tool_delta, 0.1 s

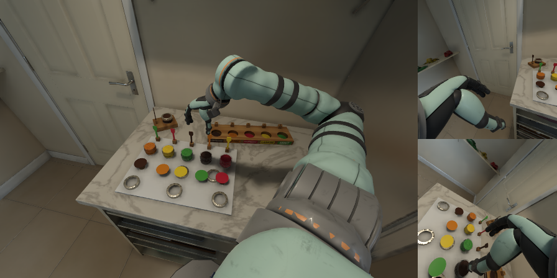R -21 321 405, -1 100 0, -78 -1 62, 63, tips 13 2 104, 18 78 105, 4 78 105. L -479 279 87, 42 85 31, 60 0 -80, 57, tips 13 -7 106, 18 -75 106, 4 -78 105. Base. Head -48 41. Camera 589, 2 68 74, 100 -3 0

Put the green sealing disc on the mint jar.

R502491562501499505501t500498500i500499500m500500500 L514485549496524506512t500508499i500495499m500498500 B500500500
